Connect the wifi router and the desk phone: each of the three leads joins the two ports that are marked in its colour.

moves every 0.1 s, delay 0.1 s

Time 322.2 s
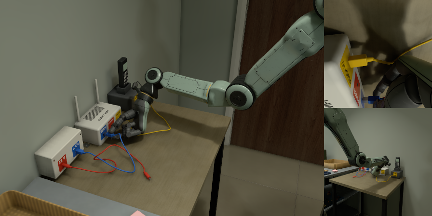C532 R455697518417517447534591475000t512546648i522570651m508554575r487551567e569649510

R496502502502500500500t509515496i503480493
R495501502t509516495i503478492
R494500502502500500500t510518494i503475490
R494500503t510519494
hold
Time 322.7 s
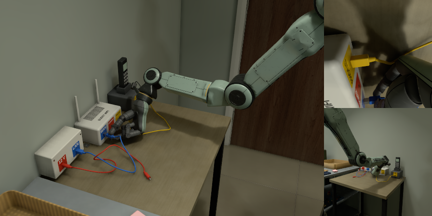C532 R455698518417519447535591478000t510548647i521570651m508554575r487551567e568648510

R495499503501501500500
R495499502
hold
hold
R496499502
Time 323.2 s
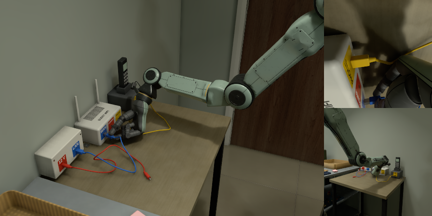C532 R454698518417520447536591478000t509548647i521570651m508554575r487551567e567648510

R498499501
R500499500
R502499499
R505498498
R506498497499500501500t511516495i504479492
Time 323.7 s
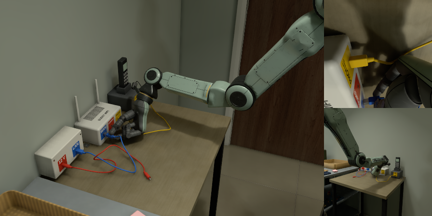C532 R455698518417520448535591478000t511547647i521569651m508554575r487551567e569649510

R506498497498500501500t510510497i503485495
R505498497498500501500t509509498i502487496
R503499498498500501500
R502499499
R502499500
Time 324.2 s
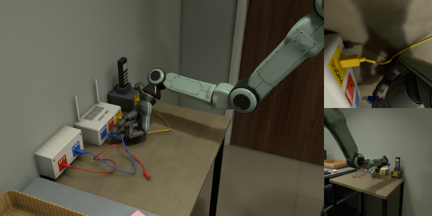C532 R458697516417517447534591475000t514544648i522569651m508554575r487551567e572651508

hold
R500500501
hold
R499500501500499500500
R497500502501496502500
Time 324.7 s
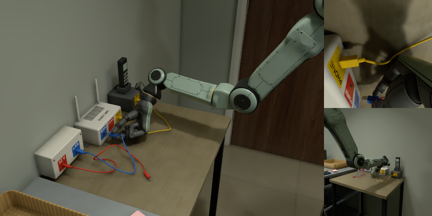C532 R458697516417517447534591475000t514544649i522569651m508554575r487551567e572651508

R494500503503494504500
R494500503
R495500503t505512497
R496499502t507511497
R497499501
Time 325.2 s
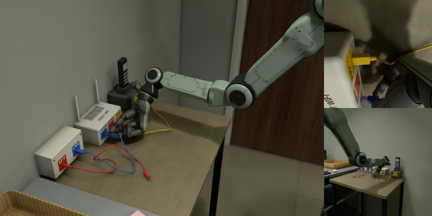C532 R456697518419515443532593480000t514544649i522569651m508554575r487551567e568648511

R497500501t507513497i502486496
R496500502t507515496i503484495
R496501502501500500500t507516495i503482493
R496502502t507518494i503479492
R495501502502500500500t508520493i503477491
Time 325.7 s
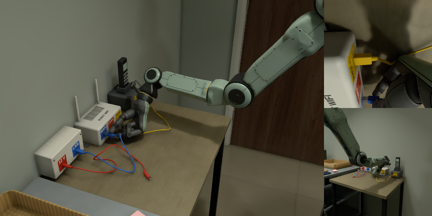C532 R455697518420516442532593480000t513545648i522569651m508554575r487551567e567648511

R494501502502500499500t509521493i504476491
R494500502502500499500t510521493
R494500503
hold
R494499502
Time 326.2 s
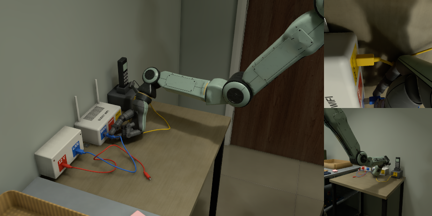C532 R455698518420518442534593483000t510548647i521569651m508554575r487551567e566647511

hold
hold
R496498501
R497498501
R499499500
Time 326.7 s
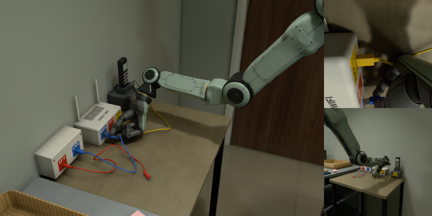C532 R455698518420518442534593483000t510548647i522570651m508554575r487551567e566647511

R502498499
R504498498
R506498496499500501500t510517495i503478492
R506498496498500501500t509511498i502485495
R505498498498500501500t509509498i502487496
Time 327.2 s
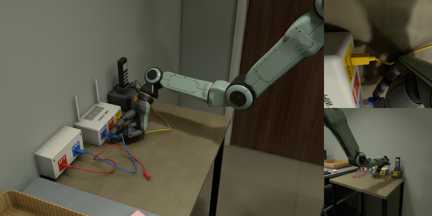C532 R457697517420517443533593482000t511546648i521569651m508554575r487551567e569649510

R503498499
R502499499499500500500
hold
R501500501
hold
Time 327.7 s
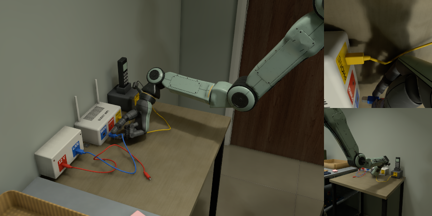C532 R458697516420516442532593480000t514544649i522568651m508554575r487551567e570650510

hold
R499500500
R498500500
R498500501
R497500501499499499500
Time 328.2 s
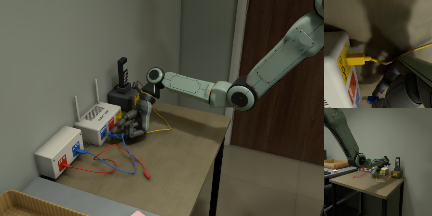C532 R457697517420516442532593480000t514544649i522568651m508554575r487551567e570650510

R497499501
R498499501
R499500501500500499500
hold
R499500500
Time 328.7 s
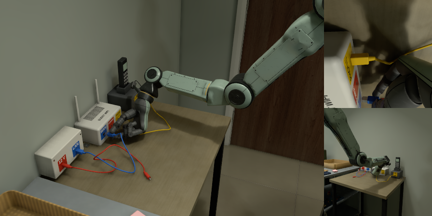C532 R456697517421516441534592480000t514544649i522568651m508554575r487551567e568648511

hold
hold
hold
R499500500499497499500
R499500501498496499500
R498500501t506513496i502486495
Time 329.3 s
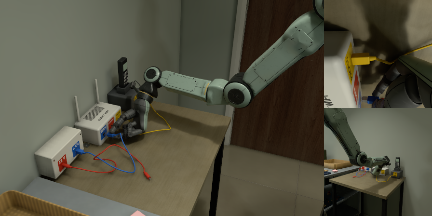C532 R456697517422516440535591480000t514544649i522568651m508554575r487551567e566647512

R498501501500499499500t507512497i502487496
R498499501
R498499501
R497501501
R497500501
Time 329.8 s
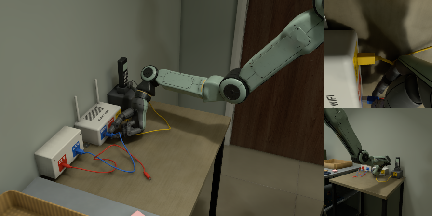C532 R455697518423517438536591480000t514544649i523568651m508554575r487551567e564645514

R497500501t506514496i501486495
R497501501501500500500t507515495i502484494
R496502502502500500500t507517495i502482493
R496502502502500500500t508519494i503480492
R495501502502500500500t508521494i503478492
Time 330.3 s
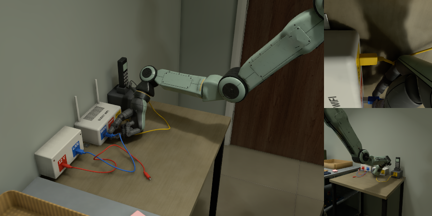C532 R454698518424518438537591481000t513545648i522568651m508554575r487551567e563644514

Rt509522493i504476491
R496500501501500499500
R496500501t510521493
hold
hold
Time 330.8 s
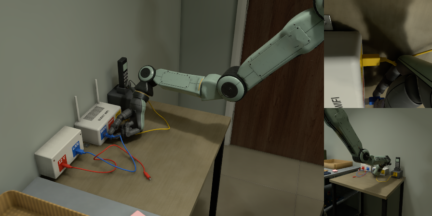C532 R454698518424520438538591482000t510547648i521569651m508554575r487551567e561643514

R496499500500500501500
hold
R496498501
R495497501
hold
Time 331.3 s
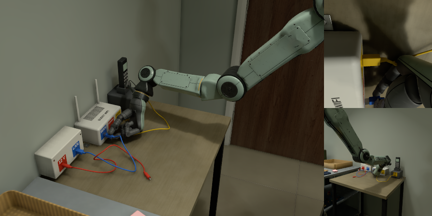C532 R454698518424519438538591482000t511547647i522569652m508554575r487551567e561643514

R495498500499500501500
hold
hold
hold
hold
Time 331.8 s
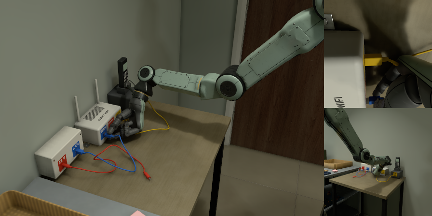C532 R453698519424518437537591481000t511547648i522569652m508554575r487551567e561642515

R496498500t511530487i506465483m500500501r500500501
Rt513538482i508457477
R494497500
R493497501t513538482r500500499
R492496501m500500499
R491496500
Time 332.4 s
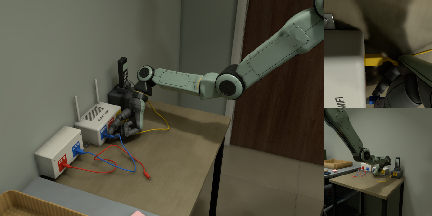C532 R453698519424519437538591481000t510549647i522569652m508554576r486551568e560642515

R490496500501501501500
R489496500
R488495500
R487495500i508455476
R487496500
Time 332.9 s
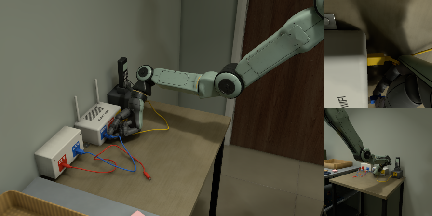C532 R452698519424519438538590481000t509552646i522571652m509554575r487551567e559641516

R487496499
hold
hold
R493497499t516531485i508456478
R497498499t515521491i506465484m500500502r500499503
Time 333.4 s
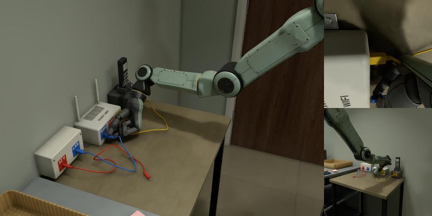C532 R451698519424519438539590481000t508554645i522572652m509554575r487551567e558640516

R499499499t512500500i502487494m500499509r500498506
R500500499501500502500t509485503i499503498m499500509r500497511
R500499500505500502500t510484503i499506499m499499510r500498510
R501499499509500501500t511485502i498508499m500500506
R504499497512499501500t505493501m500499504
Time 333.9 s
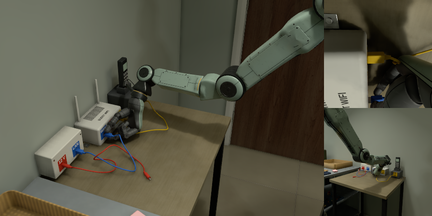C532 R452698519424521439537592486006t517538648i521574650m508553587r487548579e561642514

R505499496514499501500t502498500i500502500m500500502
R505498496515500501500t499501500i500500501
R505498495516500501500t499502500
R505499496517500501500i500499500
R505499495516500502500t499501500
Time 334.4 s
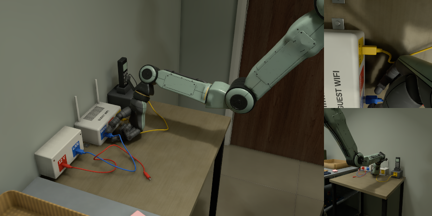C532 R455698517424536446535593513011t520535649i521578651m508552589r487548580e568649506

R505499495515500502500
R505499496515500501500
R503499496513500501500
R503500497510500501500
R502499499506500500500
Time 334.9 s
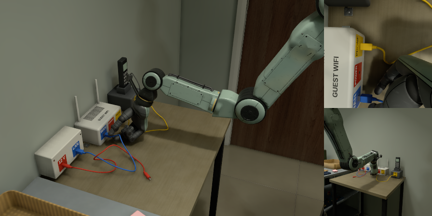C532 R457698515423548458533587538010t519535649i521577650m508553589r487548580e574654498

hold
hold
hold
Rt500504500i500497500
Rt500505500i500495500
Rt500505500
